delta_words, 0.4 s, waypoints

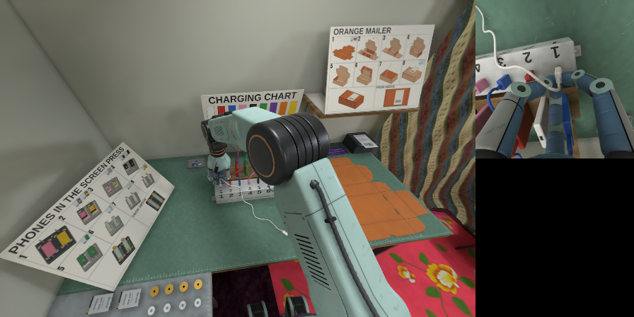R -70 586 449, 4 99 -12, -83 10 55, 0, tips 0 -4 147, 13 9 146, -2 3 145. Base. Camera 695, 0 71 71, 100 0 0

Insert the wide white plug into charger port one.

R down 7 near 1 ccw 2 tipright 1 open 13t500518488i479486486m520487483 B500500500
